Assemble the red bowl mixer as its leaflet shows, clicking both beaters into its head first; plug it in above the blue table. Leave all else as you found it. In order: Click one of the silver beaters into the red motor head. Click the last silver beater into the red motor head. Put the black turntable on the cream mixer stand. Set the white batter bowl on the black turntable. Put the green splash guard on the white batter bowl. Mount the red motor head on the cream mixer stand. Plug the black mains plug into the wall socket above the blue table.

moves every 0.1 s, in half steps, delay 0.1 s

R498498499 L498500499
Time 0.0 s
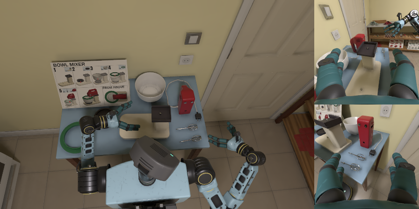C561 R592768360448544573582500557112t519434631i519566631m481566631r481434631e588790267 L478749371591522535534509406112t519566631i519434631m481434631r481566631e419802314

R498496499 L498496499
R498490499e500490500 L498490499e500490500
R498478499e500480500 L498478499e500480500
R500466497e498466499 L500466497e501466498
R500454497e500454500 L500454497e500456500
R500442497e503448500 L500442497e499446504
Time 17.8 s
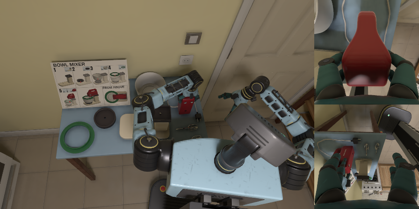C561 R598749386460592496513501401112t519434631i519566631m481566631r481434631e664712327 L552775415499600510599500514066t519541631i519459631m481458631r481542631e492712363

Lm500537491
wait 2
L496480505
R495502496t500505500i500495500m500495500r500505500 L497466513
R481514495502500491500 L497470526
R460530492501500483500t500510500i500490500m500490500r500510500 L496484530
R435550488503500471500i500493500m500493500r500507500 L497498519
R415566487504502464500t500506501i500491502m500491502r500509502 L497508503
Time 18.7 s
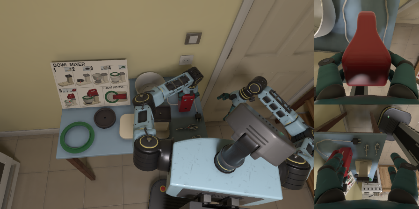C561 R594752386465594496513500401101t519442631i519559631m481559631r481441631e660713330 L552772419499600509599500514066t519541631i519459631m481458631r481542631e494711364

R401576485506502458500t500503500i500497500m500497500r500503500 L499510489
R396582484507502457500t500511499i500490499m500490499r500510499 L498508483
R395584483509502455500t500510499 L498504483
R398586485509502455500t500511499i500491499m500491499r500509499
R411590486509500461500t500512500i500489500m500489500r500511500
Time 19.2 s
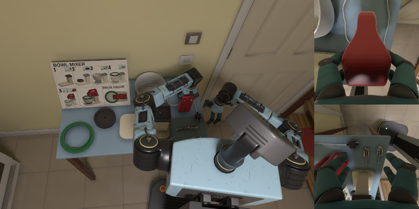C561 R576768384493600498512499401077t519454631i519547631m481547631r481453631e639718342 L551775418499600509599500514066t519541631i519459631m481458631r481542631e493712363

R426592488508500468500t500513500i500488500m500488500r500512500
R454582490505500478500t500513500i500488500m500488500r500512500 L500494497
R475568492t500505500i500488500m500488500r500512500
R489544494t500505500i500495500m500495500r500505500
Ri500495500m500495500r500505500
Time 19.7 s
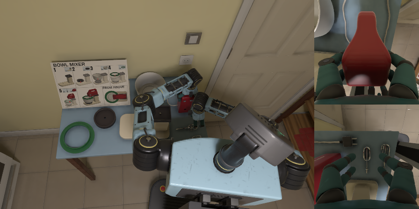C561 R565784383511599500511499401048t519469631i519534631m481534631r481466631e625721344 L551775418499600510599500514066t519541631i519459631m481458631r481542631e493712363

Rt500505500i500493499m500493499r500507499
Rt500511498i500483496m500483496r500517496
Rt500503499i500495499m500495499r500505499
Rt500497501i500503501m500503501r500497501
Rt500494501
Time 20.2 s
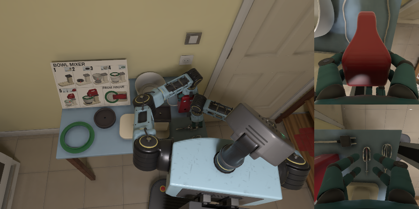C561 R564787383511599501511500401027t519477630i519521629m481521629r481479629e624722344 L551775418499600509599500514066t519541631i519458631m481458631r481542631e493712363

Rt500496501
R503498497 L503494497
Ri500501500m500501500 L504494495
R503498497
R503498497
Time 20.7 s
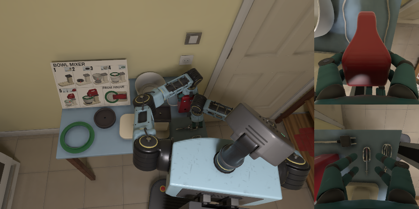C561 R564787383511599501511500401039t519472631i519528631m481528631r481472631e624722344 L551775418499600509599500514066t519541631i519458631m481458631r481542631e493712363

hold
hold
hold
R501524496t500502499i500496499m500496499r500504499
R503550497t500507499i500489498m500489498r500511498
R504574495t500503499i500495499m500495499r500505499
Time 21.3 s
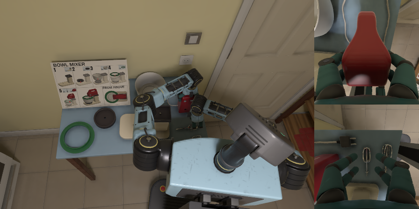C561 R564788383511599501511500401037t519473631i519527631m481527631r481473631e624722343 L552775418499600510599500514066t519541631i519458631m481458631r481542631e493712363

R502582494t500507499i500490498m500490498r500510498
R501576496t500499501i500503501m500503501r500497501
R501564496
R501542496
hold
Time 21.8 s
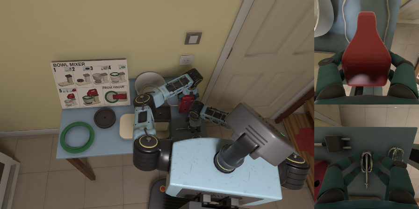C561 R565803383511599500511499401030t519476631i519522631m481522631r481477631e620726341 L552775418499600510599500514066t519541631i519458631m481458631r481542631e493712363

hold
Rt500505500i500495500m500495500r500505500
Ri500495500m500495500r500505500
Rt500505500r500505500
Rt500505500i500495500m500495500r500505500
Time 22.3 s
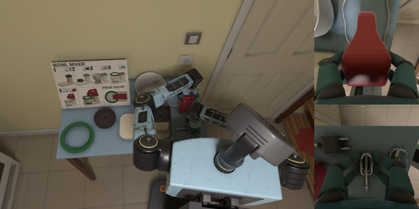C561 R565805382511599501511500401024t519480631i519520631m481520631r481480631e619727340 L552775418499600509599500514066t519541631i519458631m481458631r481542631e493712363

Rt500505500i500495500m500495500r500505500
Rt500505500r500505500
Rt500505500i500495500m500495500r500505500
Rt500505500i500495500m500495500r500505500
Rt500504500r500505500
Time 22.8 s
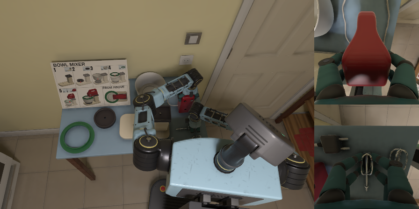C561 R565805382511599501511500401011t519487631i519514631m481514631r481486631e619727340 L552775418499600509599500514066t519541631i519458631m481458631r481542631e493712363

Rt500504498i500495498m500495498r500506498
Rt500512494i500482491m500483491r500518491
Rt500518490i500472484m500472484r500527484
hold
Rt500519490i500470482m500471483r500528483
Rt500519490i500469481m500470482r500529482
hold
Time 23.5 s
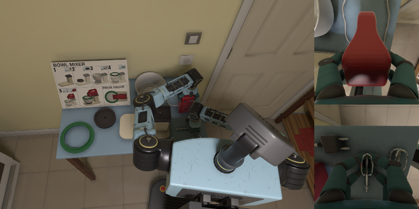C561 R565805382511599501511500401005t519491630i519511630m481511630r481490630e619727340 L552775418499600509599500514066t519541631i519459631m481458631r481542631e493712363

Rt500519489r500529481
Rm500471482
hold
R500494497
R500470497502502501500
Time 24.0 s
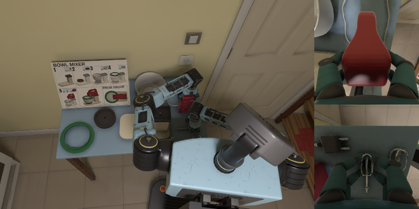C561 R565805382511599501511500401004t519490629i519511630m481510630r481491629e619727340 L552775418499600509599500514066t519541631i519458631m481458631r481542631e493712363

R499444494497508503500
R496438492494520508500t500519490r500528483
R495446488490530512500
R493462486486540514500
R492472485484544516500
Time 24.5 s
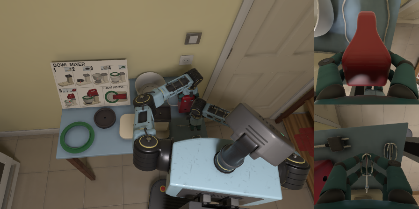C561 R564796381506600497500497400004t519490630i519511630m481510630r481491629e622726341 L552775418499600509599500514066t519541631i519458631m481458631r481542631e493712363

R492480485483546517500
R493482484483546517500
R493482484483546517500
R493482484485546518500
R493482484485546518500
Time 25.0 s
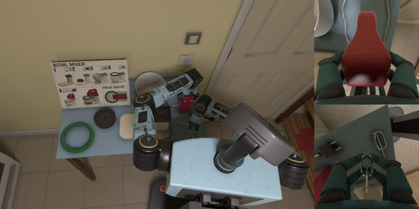C561 R562792379492599486470484406004t519490630i519511630m481510629r481491629e625728339 L552775418499600509599500514066t519541631i519458631m481458631r481542631e493712363

R493482484485546518500
R493484484483546517500
R491484482483546517500 L500494497
R491484482483546517500
R491482482483546517500
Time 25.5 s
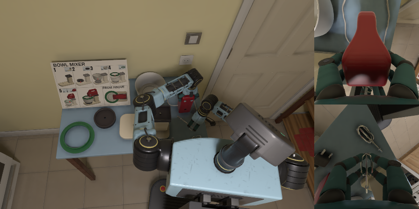C561 R560789376474595481445470422005t519490630i519511630m481510629r481491629e629731334 L552775418499600509599500514066t519541631i519458631m481458631r481542631e493712363

R492480485486548517500
R490476487485548518500
R492470488485546518500
R492464491483546517500
R493454496483546517500
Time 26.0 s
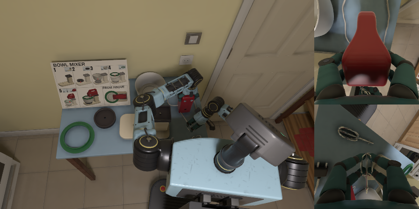C561 R557783373455588483427453450005t519490630i519511630m481510629r481491629e634735327 L552775418499600509599500514066t519541631i519458631m481458631r481542631e493712363

R490448500483546517500
R490442502485546518500
R489442507486542517500
R490452515489534514500
R488464524492524509500
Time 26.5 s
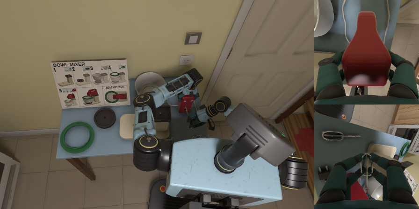C561 R555774375442581489422442477005t519490630i519511630m481510629r481491629e637737323 L552775418499600509599500514066t519541631i519458631m481458631r481542631e493712363

R492478522
R494488513
Ri500469481r500527484
hold
hold
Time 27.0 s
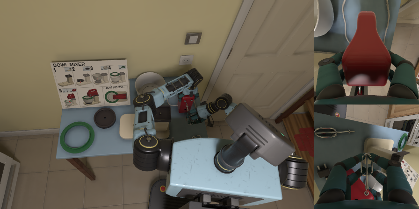C561 R554770378439579492422439485005t519490630i519511630m481510629r481491629e636737324 L552775418499600509599500514066t519541631i519458631m481458631r481542631e493712363

hold
R500500503
R499500507
R500498510499498502500
R498498512
R498498512
R498498512
